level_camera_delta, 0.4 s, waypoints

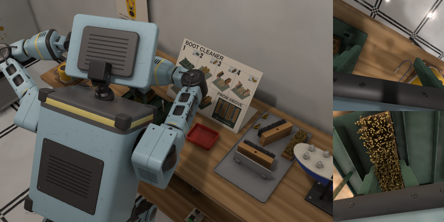R -162 1159 1183, -1 100 1, 76 1 -65, 43. L -409 1009 1169, 0 100 -1, -91 0 43, 110. Base. Camera 1955, -2 72 69, 100 3 0

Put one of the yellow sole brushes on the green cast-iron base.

R500501500500500500514 L500500500
